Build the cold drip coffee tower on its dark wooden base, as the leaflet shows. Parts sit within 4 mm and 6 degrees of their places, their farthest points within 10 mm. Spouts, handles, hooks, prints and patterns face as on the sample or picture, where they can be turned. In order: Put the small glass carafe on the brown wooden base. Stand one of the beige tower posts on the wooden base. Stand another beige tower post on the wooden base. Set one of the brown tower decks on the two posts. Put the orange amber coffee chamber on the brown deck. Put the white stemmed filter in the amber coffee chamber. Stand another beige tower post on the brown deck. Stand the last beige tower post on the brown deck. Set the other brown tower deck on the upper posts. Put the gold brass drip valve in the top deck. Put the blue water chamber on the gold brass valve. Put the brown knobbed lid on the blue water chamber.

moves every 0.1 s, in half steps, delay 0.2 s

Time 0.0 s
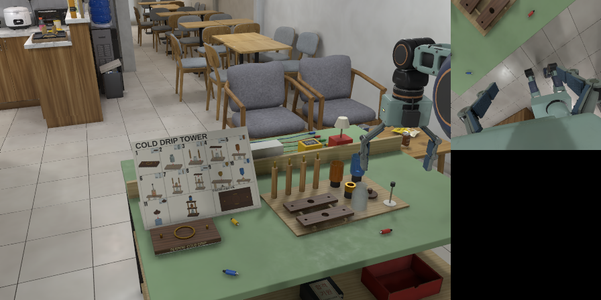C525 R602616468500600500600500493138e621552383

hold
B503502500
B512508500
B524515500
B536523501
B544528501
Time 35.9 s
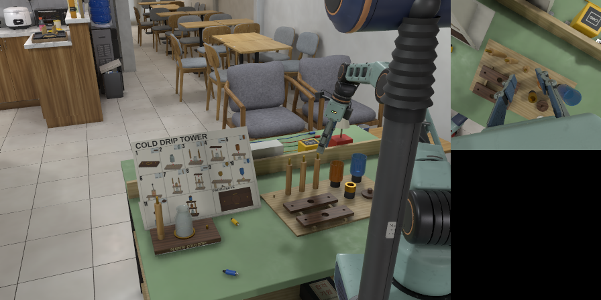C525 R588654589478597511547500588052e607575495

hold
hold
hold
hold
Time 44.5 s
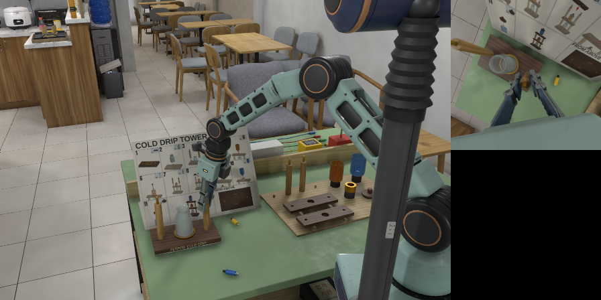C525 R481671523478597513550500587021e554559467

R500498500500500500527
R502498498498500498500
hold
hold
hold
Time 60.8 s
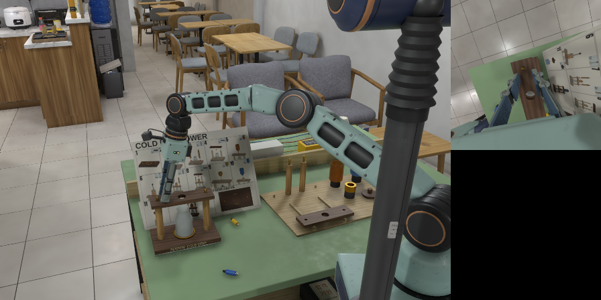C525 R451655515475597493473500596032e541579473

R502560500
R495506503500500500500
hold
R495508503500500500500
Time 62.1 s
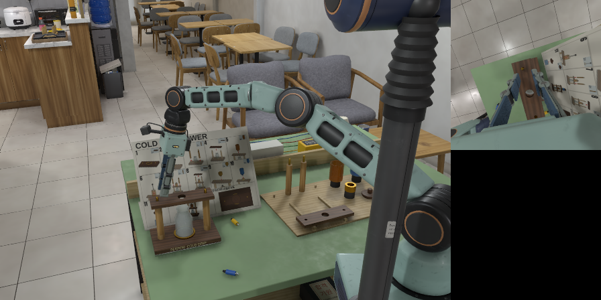C525 R451647516475597493473500596032e542576472

R580462539500528500537
R591476545500532500500
R596486548498534500500
R599492547498534500500
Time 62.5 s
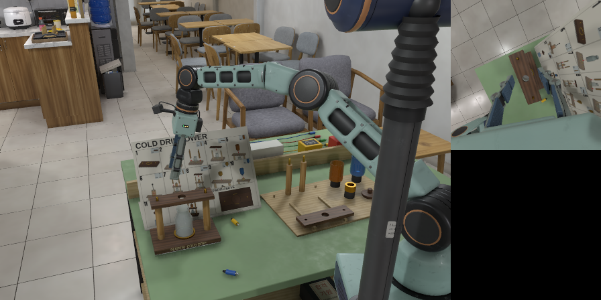C525 R465636522475597498490499600077e555562471

R597498546500532498500
R597500546500534498500
R596504548498534500500
R598506549500534500500
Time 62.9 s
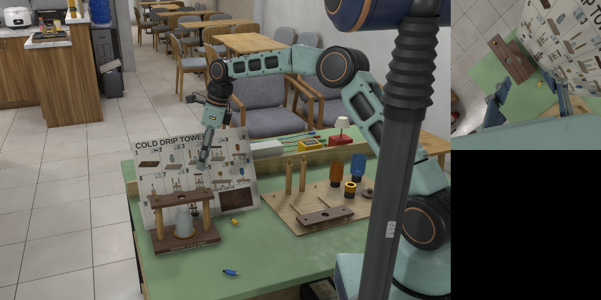C525 R486634532475597504516500599080e568552470

R598508549500534498500
R595508546498534498500
R597512546498534500500
R599514547500534500500
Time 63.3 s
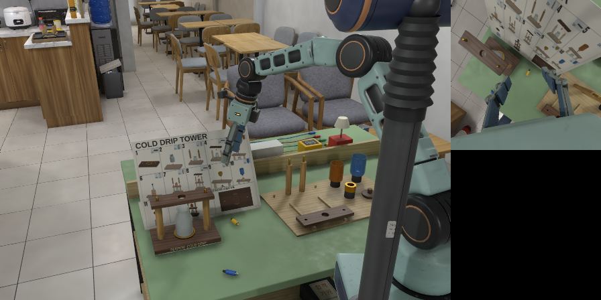C525 R508636543477597510541500591080e577547468

R598514549500532498500
R596514548500532498500
R595518546500534498500
R597518546500534498500
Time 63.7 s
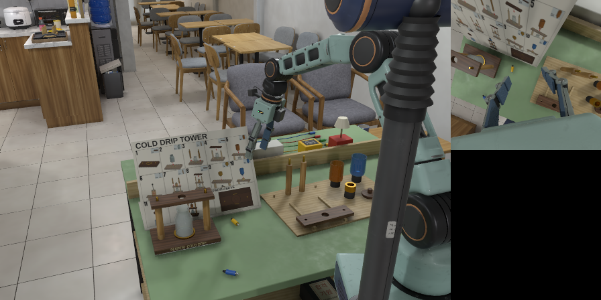C525 R529639553480597515563501578080e583546469

R595520546500534500500
R594522548500534500500
R598522549500534498500
R596522548500532498500
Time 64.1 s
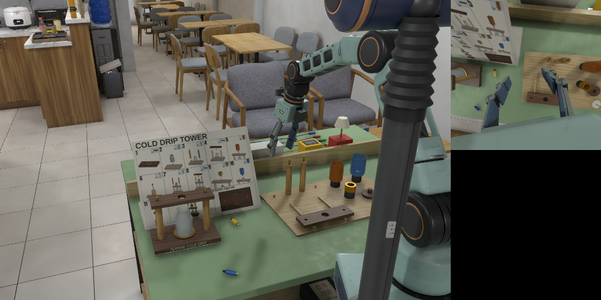C525 R550643564485597520581501559080e588547472

R593526546500532500500
R593528546500532500500
R593530546502532498500
R593532546502532498500
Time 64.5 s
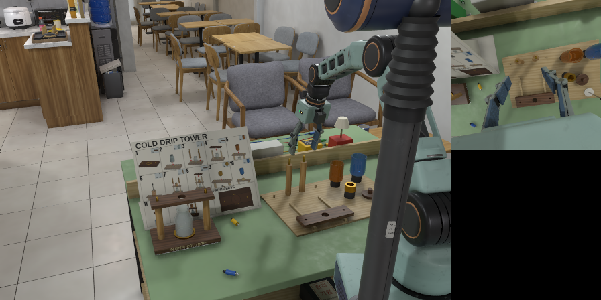C525 R571648574490597522593501537080e592552478

R591538545500532498500
R588542547500532500500
R579548543500528500500
R566550536502522498500
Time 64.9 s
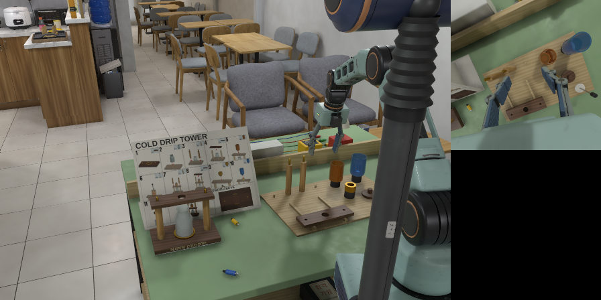C525 R591656584497597524599500513080e597561486

R544546525502516498500
R522534515
R509518506
hold
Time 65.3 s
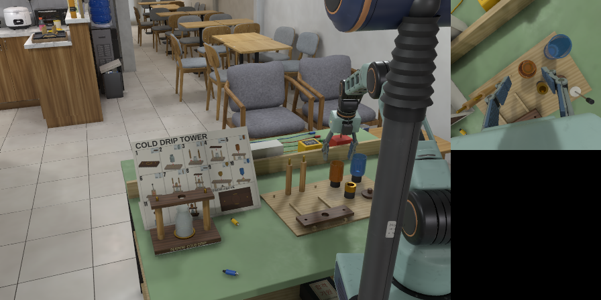C525 R604666591500597524600500498080e599569492

hold
R498498500500502500500
hold
R500500500500500500500
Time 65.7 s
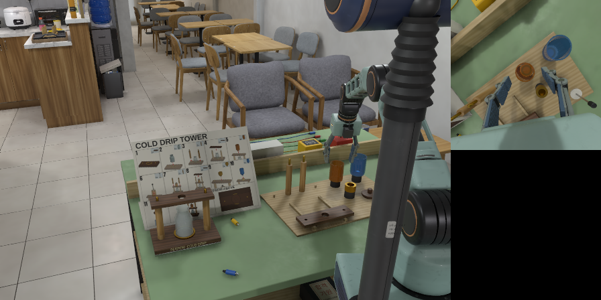C525 R604667592501597525600500498080e599570492

hold
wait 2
R499516504
R498532510
R498542512
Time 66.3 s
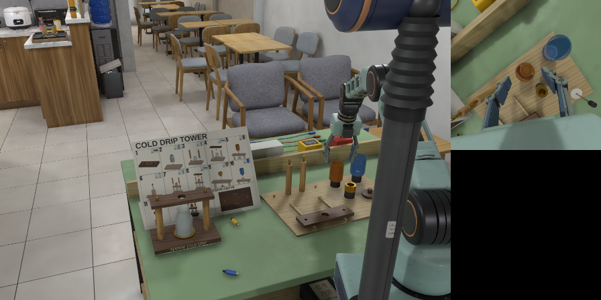C525 R604667592501597525600500498080e599570493

R500544512
R500536510
R501526506
R500514502
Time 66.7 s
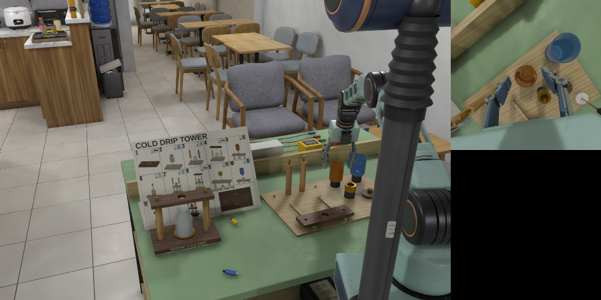C525 R604676594501597524600500498080e599577496

hold
hold
R500500500500500500463
hold
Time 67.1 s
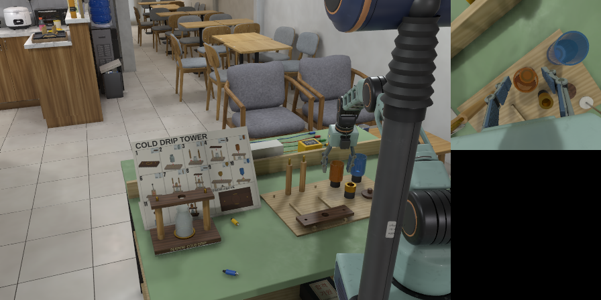C525 R604679595501597524600500498080e599578497

hold
hold
hold
hold
